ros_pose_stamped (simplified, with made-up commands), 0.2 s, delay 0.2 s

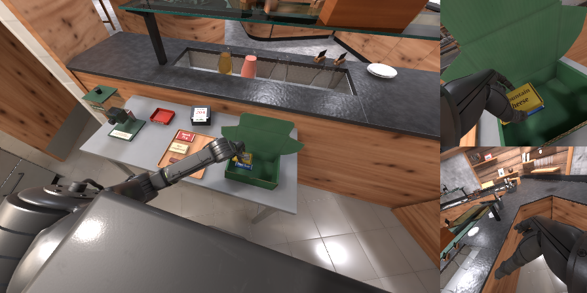R 479 -376 1445, 82 8 -57, 3 -99 -10, 81, tips 13 -10 103, 18 89 104, 3 90 105, -11 90 102, -24 88 86. L 474 25 928, 1 -36 -93, -100 -3 0, 32, tips 13 -7 104, 13 -67 105, 6 -38 52, -9 -35 47, -18 -35 43. Base. Head 17 56. Camera 120 20 1502, 53 17 -83, 30 -95 0
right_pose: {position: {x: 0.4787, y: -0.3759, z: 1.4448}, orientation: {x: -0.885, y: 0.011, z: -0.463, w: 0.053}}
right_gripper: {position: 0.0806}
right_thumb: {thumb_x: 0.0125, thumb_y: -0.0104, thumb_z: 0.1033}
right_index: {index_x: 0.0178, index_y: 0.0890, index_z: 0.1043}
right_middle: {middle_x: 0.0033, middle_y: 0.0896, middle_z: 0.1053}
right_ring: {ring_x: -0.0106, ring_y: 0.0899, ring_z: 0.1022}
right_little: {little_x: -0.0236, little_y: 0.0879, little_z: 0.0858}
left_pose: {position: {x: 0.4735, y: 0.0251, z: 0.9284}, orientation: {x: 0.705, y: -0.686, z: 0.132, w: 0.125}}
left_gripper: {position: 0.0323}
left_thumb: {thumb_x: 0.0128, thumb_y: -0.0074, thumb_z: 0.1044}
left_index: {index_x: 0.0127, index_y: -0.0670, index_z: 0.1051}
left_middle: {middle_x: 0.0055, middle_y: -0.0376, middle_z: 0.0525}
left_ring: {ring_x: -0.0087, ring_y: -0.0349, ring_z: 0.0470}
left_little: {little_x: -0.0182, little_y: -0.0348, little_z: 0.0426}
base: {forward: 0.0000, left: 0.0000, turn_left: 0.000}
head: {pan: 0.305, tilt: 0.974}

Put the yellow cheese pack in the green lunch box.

right_pose: {position: {x: 0.4787, y: -0.3767, z: 1.4446}, orientation: {x: -0.885, y: 0.011, z: -0.463, w: 0.054}}
left_pose: {position: {x: 0.4894, y: -0.0763, z: 0.8999}, orientation: {x: 0.701, y: -0.690, z: 0.129, w: 0.126}}
left_gripper: {position: 0.0169}
left_thumb: {thumb_x: 0.0137, thumb_y: -0.0210, thumb_z: 0.1035}
left_index: {index_x: 0.0138, index_y: -0.0542, index_z: 0.1033}
left_middle: {middle_x: 0.0055, middle_y: -0.0376, middle_z: 0.0524}
left_ring: {ring_x: -0.0089, ring_y: -0.0351, ring_z: 0.0468}
left_little: {little_x: -0.0178, little_y: -0.0349, little_z: 0.0424}
base: {forward: 0.0000, left: -0.0001, turn_left: 0.000}
